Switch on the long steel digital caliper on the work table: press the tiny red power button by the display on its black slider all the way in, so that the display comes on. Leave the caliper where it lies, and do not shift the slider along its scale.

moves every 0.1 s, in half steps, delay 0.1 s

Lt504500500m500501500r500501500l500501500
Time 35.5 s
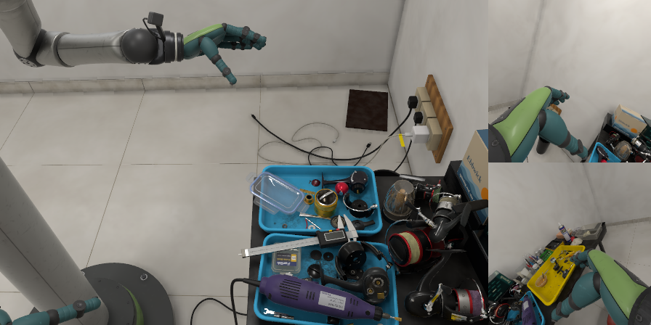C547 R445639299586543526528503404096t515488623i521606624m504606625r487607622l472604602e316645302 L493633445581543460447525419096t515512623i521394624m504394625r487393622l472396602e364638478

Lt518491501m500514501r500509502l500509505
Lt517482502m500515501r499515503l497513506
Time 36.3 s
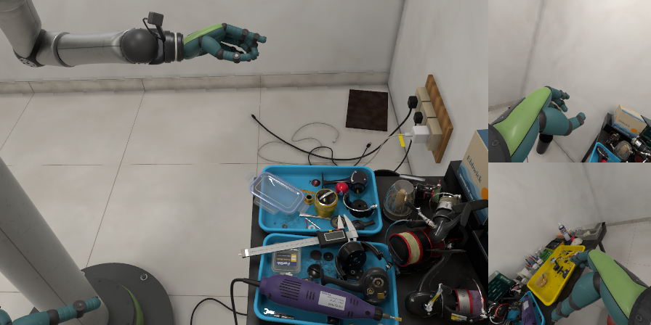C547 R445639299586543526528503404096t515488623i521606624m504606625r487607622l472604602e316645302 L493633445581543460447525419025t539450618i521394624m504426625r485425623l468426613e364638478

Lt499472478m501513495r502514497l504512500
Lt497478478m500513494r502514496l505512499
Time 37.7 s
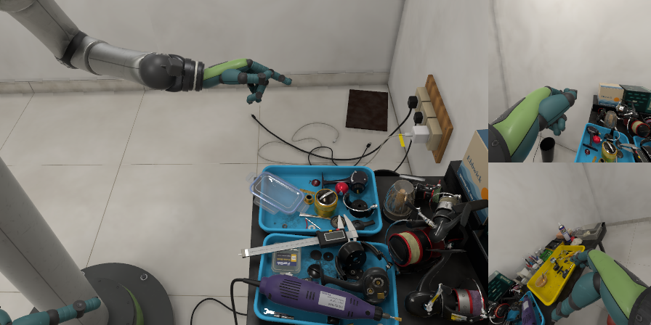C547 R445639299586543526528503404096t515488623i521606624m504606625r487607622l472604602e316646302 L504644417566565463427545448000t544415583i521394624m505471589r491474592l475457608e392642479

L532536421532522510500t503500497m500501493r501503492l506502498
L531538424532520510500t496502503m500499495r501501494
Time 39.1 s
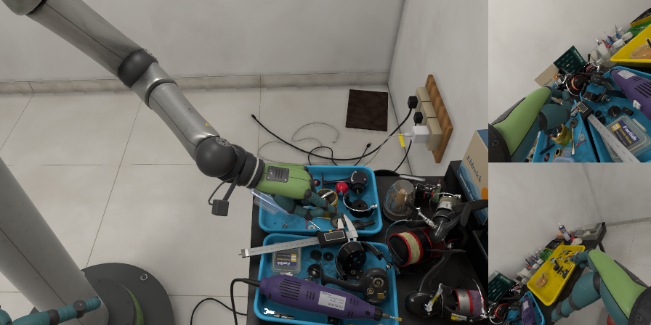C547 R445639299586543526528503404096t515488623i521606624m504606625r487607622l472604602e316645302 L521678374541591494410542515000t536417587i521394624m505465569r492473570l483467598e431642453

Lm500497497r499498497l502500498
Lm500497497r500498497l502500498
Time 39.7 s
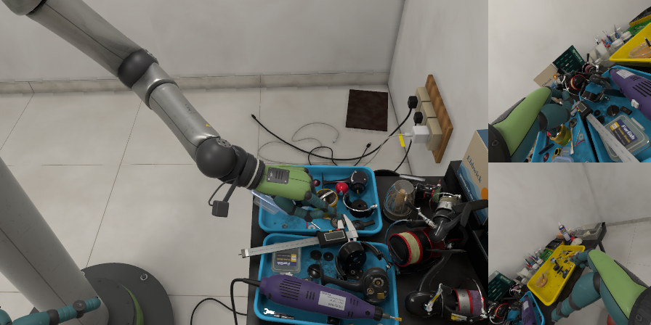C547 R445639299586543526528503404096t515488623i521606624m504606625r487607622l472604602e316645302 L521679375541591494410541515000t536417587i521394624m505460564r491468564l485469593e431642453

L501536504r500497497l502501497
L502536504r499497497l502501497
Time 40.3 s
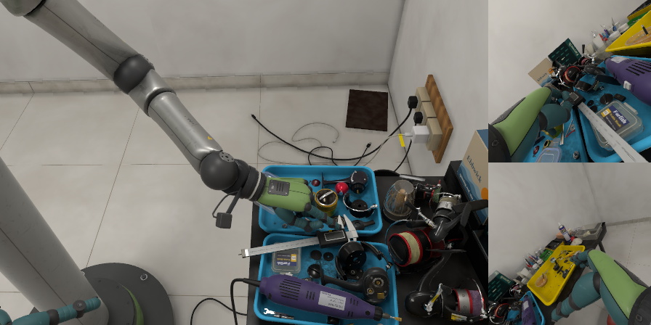C547 R445639299586543526528503404096t515488623i521606624m504606625r487607622l472604602e316645302 L522689375541591493410542515000t536417587i521393624m505460564r490463559l487470587e429644451

L500494500l501501497
L500478500l501501496
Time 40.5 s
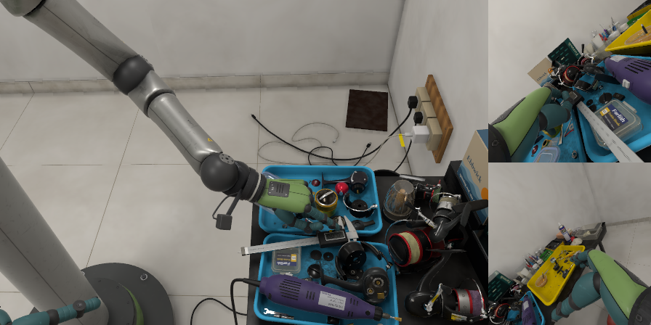C547 R445639299586543526528503404096t515488623i521606624m504606625r487607622l472604602e316645302 L522689375541591493410542515000t536417587i521393624m505460564r490463558l487471586e429644451

L500456500
L500436500l501500497e518486518
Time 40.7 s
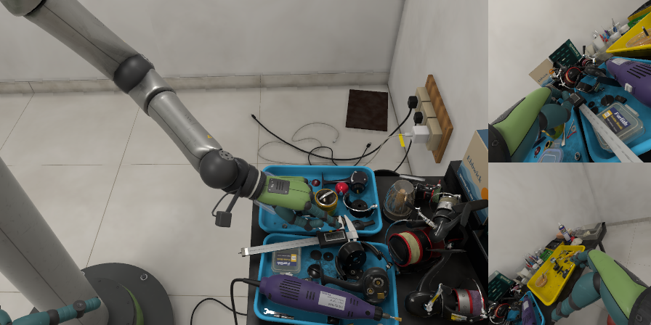C547 R445639299586543526528503404096t515488623i521606624m504606625r487607622l472604602e316645302 L522684375541591494410542515000t536417587i521394624m505460564r490462558l487471584e429643452

L500424500l501500497e523482519
L502422500l501500496
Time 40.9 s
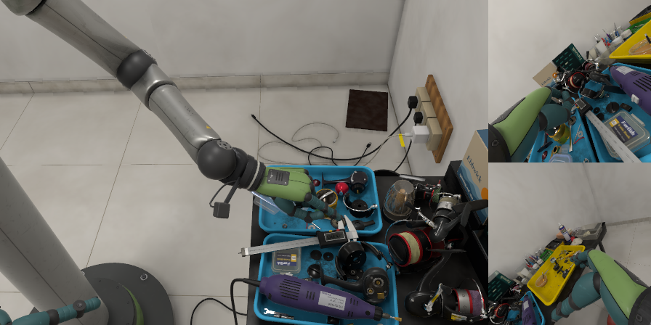C547 R445639299586543526528503404096t515488623i521606624m504606625r487607622l472604602e316645302 L522676375541591493410542515000t536417587i521394624m505460564r490462558l487471583e432641454

L500444500
L500476500l501500496
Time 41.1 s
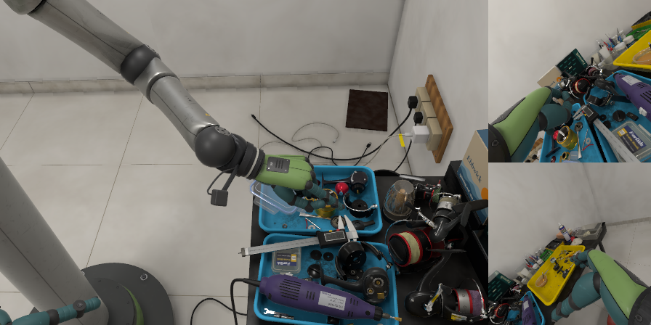C547 R445639299586543526528503404096t515488623i521606624m504606625r487607622l472604602e316645302 L522669375541591493410542515000t536417587i521394624m505460564r490462557l486471582e433640455

Ll501500496
Ll501501496
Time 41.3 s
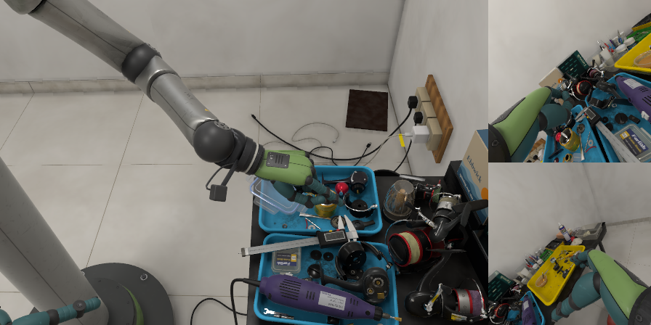C547 R445639299586543526528503404096t515488623i521606624m504606625r487607622l472604602e316645302 L522669375541591493410541515000t536417587i521394624m505460564r490462557l485471581e433640455

Lt500503504i500503501m500501503r500501504l500500499
L492486501t494540532i500523501m500492540r499495540l489469528
L476468503t481574537i500517501m499455560r497451564l486446531
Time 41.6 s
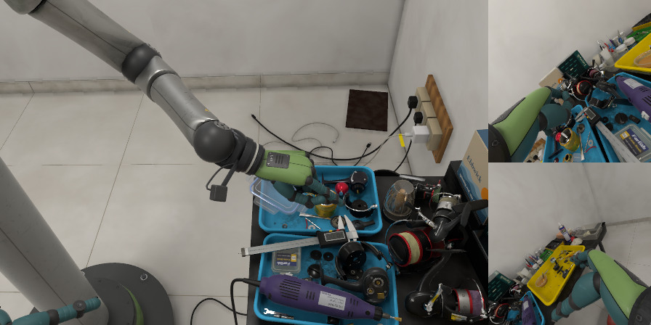C547 R445639299586543526528503404096t515488623i521606624m504606625r487607622l472604602e316645302 L521669375541591493410541515000t536419589i521396625m505461566r490463559l484471582e433640456

L457454507t480575529i500505499m500444552r497443555l490443521
L441452511t483555510i500488499m500449523r499443525l498455498
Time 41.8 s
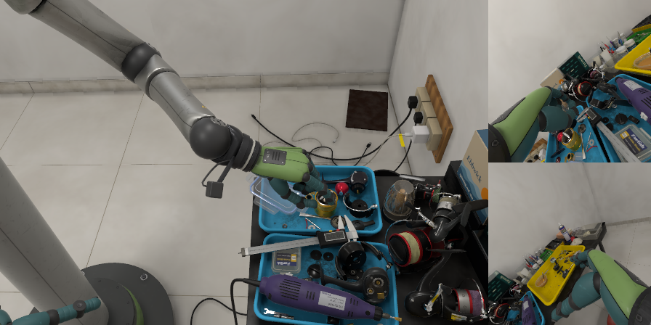C547 R445639299586543526528503404096t515488623i521606624m504606625r487607622l472604602e316645302 L518664376541591493410542515022t527464621i521412626m506441615r489443613l472433612e432640458

L433458511t493533499i500484499m498474503l502478493e482500531
L431468511t497518498i500488499m499483500r500482500l501481492e479500527
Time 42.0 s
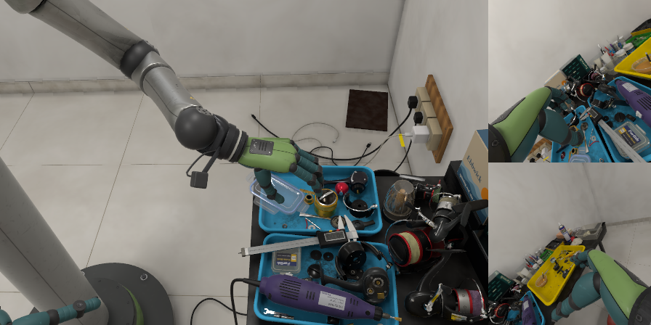C547 R445639299586543526528503404096t515488623i521606624m504606625r487607622l472604602e316645302 L511659377541591493410542515077t516498625i521403625m505407625r487407622l471410609e430640461

L435476510t499511498r500489499e477502523
L445484509m500493500l499493497e478504517
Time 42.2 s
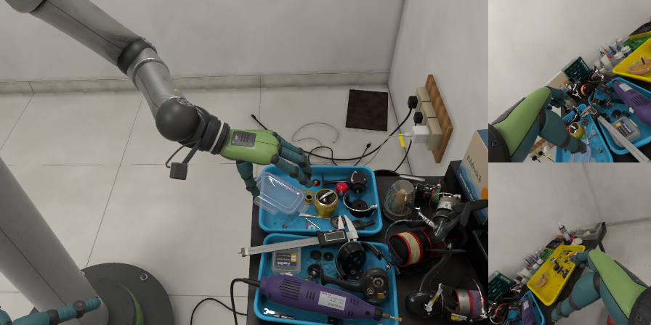C547 R445639299586543526528503404096t515488623i521606624m504606625r487607622l472604602e316645302 L503656378541591493410542515096t515510624i521395624m504398625r488398622l473401605e427640464

L464492505l499497498e485502510
L484498502
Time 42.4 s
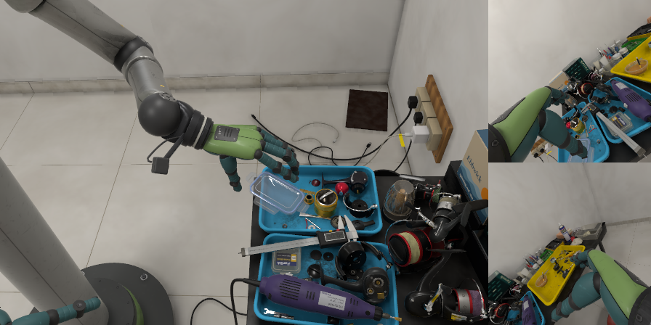C547 R445639299586543526528503404096t515488623i521606624m504606625r487607622l472604602e316645302 L498654379541591493410542515096t515512623i521394624m504394625r488393621l472397603e426640465

hold
Ll501500501
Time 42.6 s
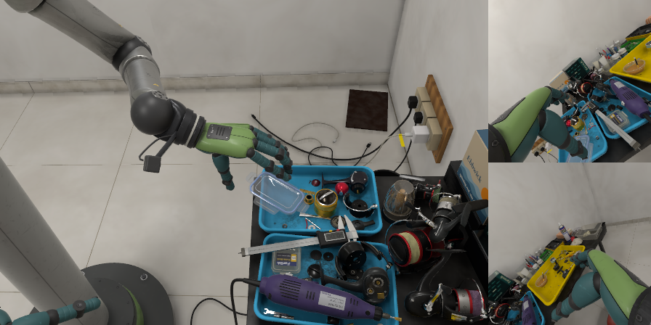C547 R445639299586543526528503404096t515488623i521606624m504606625r487607622l472604602e316645302 L497654379541591493410542515096t515512623i521394624m504394625r488393621l472396602e425640465

L502500500l501501501
Ll501500500
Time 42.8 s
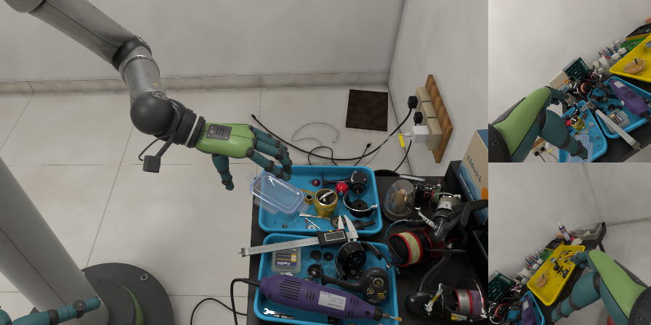C547 R445639299586543526528503404096t515488623i521606624m504606625r487607622l472604602e316645302 L497654379541591493410542515096t515512623i521394624m504394625r488393621l472395602e425640465

hold
hold
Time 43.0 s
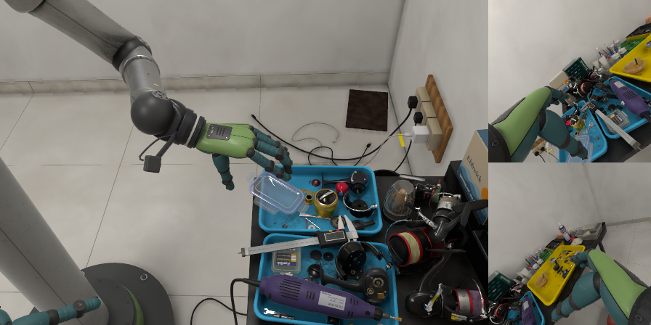C547 R445639299586543526528503404096t515488623i521606624m504606625r487607622l472604602e316645302 L497654379541591494410541515096t515513623i521394624m504394625r488393621l473397603e425640465

Ll499499499
hold
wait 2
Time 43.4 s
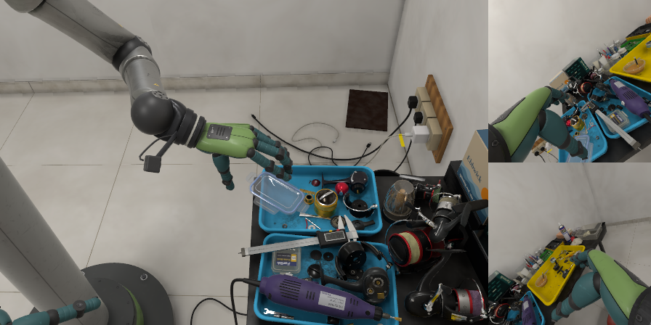C547 R445639299586543526528503404096t515488623i521606624m504606625r487607622l472604602e316645302 L497654379541591494410541515096t515513623i521394624m504394625r488393621l473398604e426640465

hold
hold
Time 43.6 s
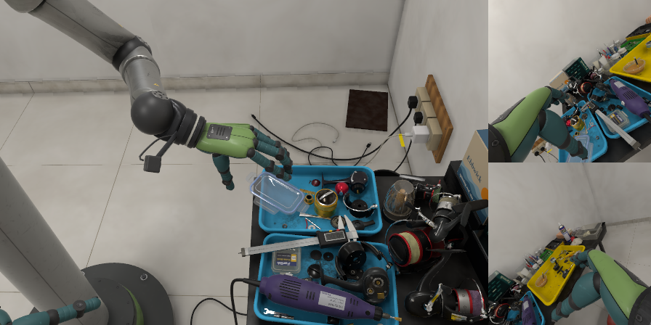C547 R445639299586543526528503404096t515488623i521606624m504606625r487607622l472604602e316645302 L497654379541591493410541515096t515513623i521394624m504394625r488393621l472399604e426640465

hold
hold
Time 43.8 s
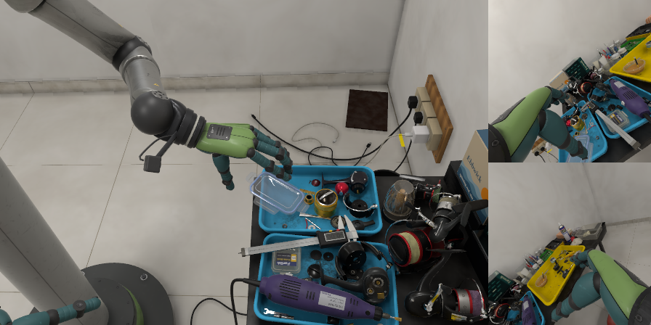C547 R445639299586543526528503404096t515488623i521606624m504606625r487607622l472604602e316645302 L497654379541591493410541515096t515513623i521394624m504394625r488393621l472399604e426640465

hold
hold
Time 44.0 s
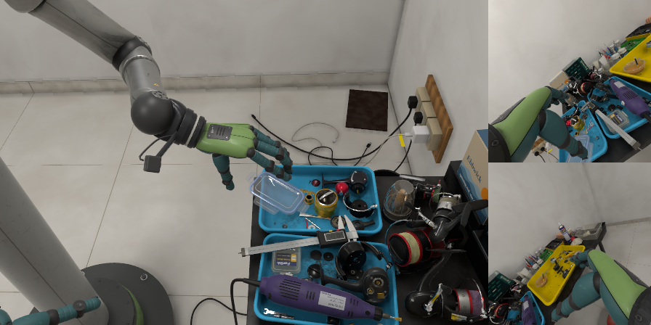C547 R445639299586543526528503404096t515488623i521606624m504606625r487607622l472604602e316645302 L497654379541591493410541515096t515513623i521394624m504394625r488393621l472399604e426640465

done
